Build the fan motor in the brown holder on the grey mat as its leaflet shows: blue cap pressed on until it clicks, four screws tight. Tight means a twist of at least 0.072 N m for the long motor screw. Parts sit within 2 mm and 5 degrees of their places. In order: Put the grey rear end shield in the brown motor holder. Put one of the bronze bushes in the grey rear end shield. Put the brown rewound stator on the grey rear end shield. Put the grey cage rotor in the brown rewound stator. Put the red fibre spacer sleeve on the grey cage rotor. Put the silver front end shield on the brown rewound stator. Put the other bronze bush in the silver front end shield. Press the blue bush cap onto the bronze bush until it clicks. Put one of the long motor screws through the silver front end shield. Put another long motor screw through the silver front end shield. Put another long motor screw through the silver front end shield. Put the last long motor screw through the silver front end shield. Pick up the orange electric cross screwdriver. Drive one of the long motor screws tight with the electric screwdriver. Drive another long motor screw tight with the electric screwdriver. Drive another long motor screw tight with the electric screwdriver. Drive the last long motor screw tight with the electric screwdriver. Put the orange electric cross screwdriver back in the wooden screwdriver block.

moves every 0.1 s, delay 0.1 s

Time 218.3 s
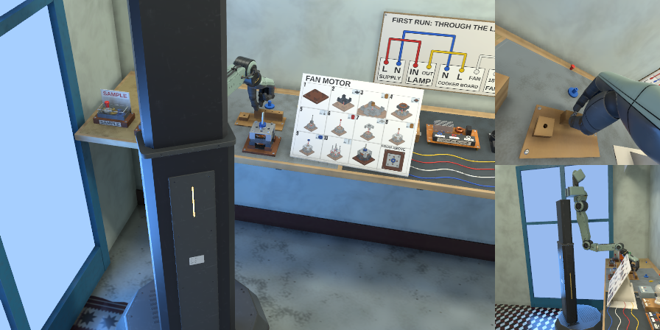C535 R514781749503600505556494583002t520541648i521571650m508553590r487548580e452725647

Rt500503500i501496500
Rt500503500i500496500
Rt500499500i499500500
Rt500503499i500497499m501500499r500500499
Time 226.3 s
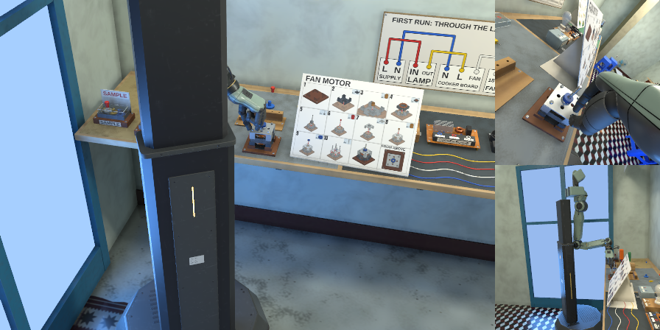C535 R507772693505600499597495476002t520540648i522570649m508554577r487551569e437724620

Rt500499500i500503500m500499507r500499507
Ri500502501m499500505r500499506
R500495500
R500487500m500500503
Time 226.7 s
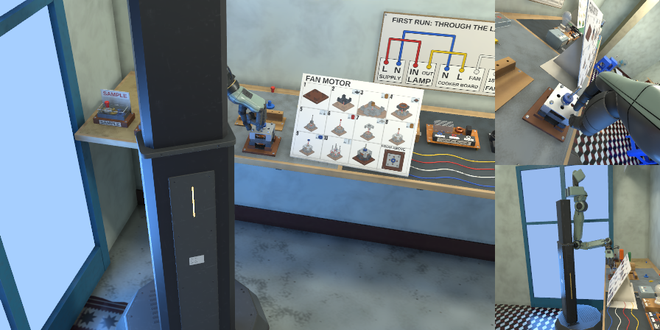C535 R507772693505600499597495476005t520540648i521574650m508554585r487549578e437724620

R500478500t500499501m500500502r500500501
R500471500m500500502r500500501
R500471500m500499502
R500477500
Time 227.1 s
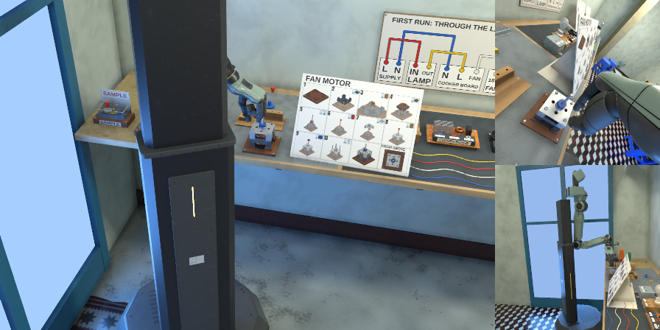C535 R507761693505600499597495476006t519539649i521574650m508554587r487549579e437724621

R500486501
R500494501m500500501
hold
Rm500500501
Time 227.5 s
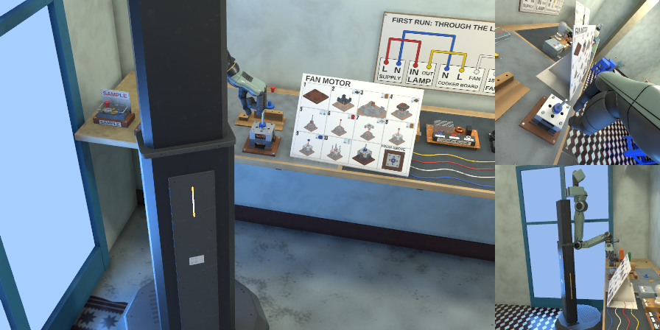C535 R507756693505600499597495476006t519538649i521574650m508553590r487549579e438725623

hold
Rt500499500i499503500
Rt500488502i500516503m499500512
Rt499470503i501529503m498517541
Rt500457499i504535500m497551555
Rt501464497i507531497m501567543
